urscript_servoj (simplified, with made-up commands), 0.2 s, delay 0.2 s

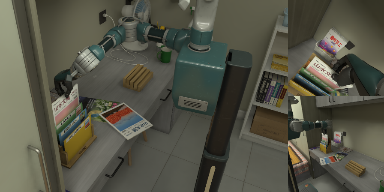R joints 88 17 -93 100 46 -89 89, 571 67 1064, 6 -5 -100, 99 -9 7, 1, tips 15 38 124, 24 54 125, 6 53 125, -10 43 56, -22 42 51. Torso joints 784. Base. Camera -4 965 1808, 20 -79 -58, -96 -28 6
servoj([1.5292, 0.2882, -1.6144, 1.7372, 0.8047, -1.5501, 1.5531])
rq_move(253)
set_thumb([0.015, 0.038, 0.124])
set_index([0.024, 0.054, 0.125])
set_middle([0.006, 0.053, 0.125])
set_ring([-0.010, 0.043, 0.056])
set_little([-0.022, 0.042, 0.051])
set_torso([0.784])
set_base([0.000, 0.000, 0.0000])

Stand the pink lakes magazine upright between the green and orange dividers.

servoj([1.5215, 0.2846, -1.6167, 1.7087, 0.7991, -1.5306, 1.5370])
rq_move(255)
set_thumb([0.015, 0.048, 0.121])
set_index([0.023, 0.050, 0.123])
set_middle([0.006, 0.048, 0.123])
set_ring([-0.011, 0.043, 0.056])
set_little([-0.021, 0.041, 0.051])
set_base([0.000, 0.000, -0.0001])
